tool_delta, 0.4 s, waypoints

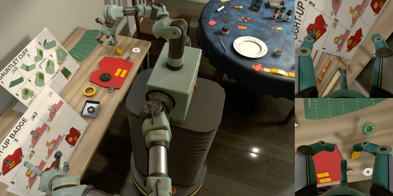R -271 977 1232, -26 96 13, 87 17 46, 50, tips 0 -33 134, 28 16 134, -29 16 134. L -395 890 338, -61 66 44, 73 24 64, 142, tips 0 82 147, 71 -41 147, -71 -41 147. Base. Camera 1876, -1 78 62, 100 1 0

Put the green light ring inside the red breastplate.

R573559536483477498501t500500500i500499499m500500500 L500500500500500500500 B500500500
